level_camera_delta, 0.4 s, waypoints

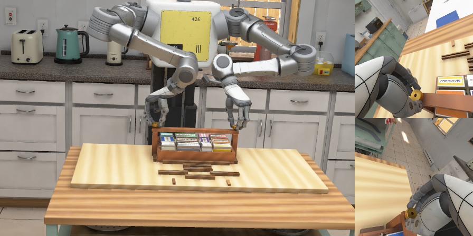R -49 574 1963, 0 100 1, -85 -1 52, 17, tips 16 33 134, 26 67 135, 7 67 135, -11 47 60. L 246 574 1983, 2 100 -1, -62 2 78, 17, tips 16 -33 134, 25 -68 136, 7 -66 135, -11 -47 60. Base. Camera 715, 1 27 96, 100 -5 0

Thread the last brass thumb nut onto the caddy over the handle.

R500500500500500500485t500518495i498492497m499491496r500500500 L499501500501500500485t499484495i499509497m500508497r500500500 B500500500
